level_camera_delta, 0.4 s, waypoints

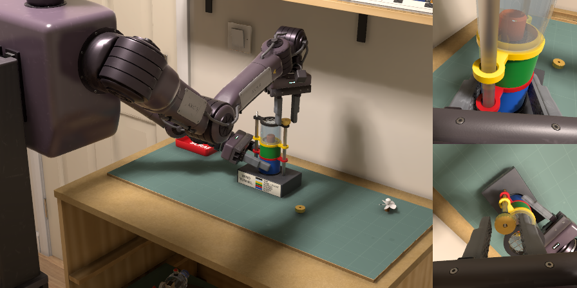R 182 694 1740, -1 100 0, -94 0 -34, 33. L 144 831 1770, 89 31 -34, -36 0 -93, 54. Base. Camera 910, 0 40 92, 100 0 0

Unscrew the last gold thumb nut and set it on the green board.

R500500500500500500481 L500500500500500500490 B500500500
